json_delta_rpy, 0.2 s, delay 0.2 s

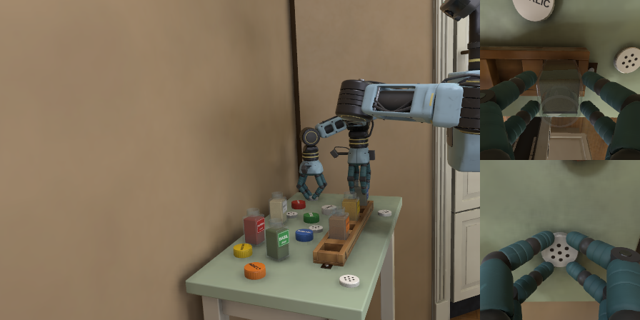R 575 -276 18, 0 0 -100, 100 0 0, 11, tips 20 -13 129, 19 14 129, -19 15 129, -19 -15 130. L 378 -159 83, 0 0 -100, 0 -100 0, 45, tips 19 30 131, 19 -31 131, -19 -30 131, -19 31 131. Base. Camera 135 1168 420, 45 -88 -17, -90 -44 -7

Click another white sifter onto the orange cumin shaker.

{"right": {"position": {"x": -0.3, "y": 0.2, "z": 0.2}, "grip": 0.00}, "left": {"position": {"x": 7.6, "y": 17.9, "z": 31.5}, "rotation": {"roll": 0.0, "pitch": -0.1, "yaw": -1.0}, "grip": 0.50, "index": {"index_x": 0.0, "index_y": 1.1, "index_z": 0.0}}}
